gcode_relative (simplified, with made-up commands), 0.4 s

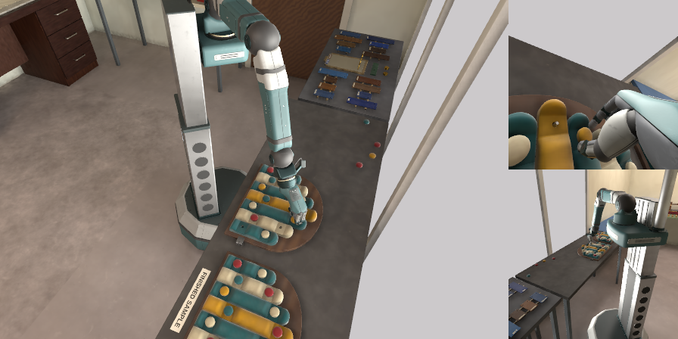R 153 -622 49, 0 0 -100, 12 -99 0, 14, tips 15 27 125, 15 68 125, 6 44 71. Base. Camera -189 -1177 997, 21 64 -74, 96 -29 2

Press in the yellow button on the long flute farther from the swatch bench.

G91 G1 X0.0 Y-0.2 Z6.4 A0.0 B0.0 C0.0 S4.7
M100 (thumb) 0.0 6.5 0.1
M100 (index) 0.0 -8.5 0.3
M100 (middle) 0.1 0.0 2.5
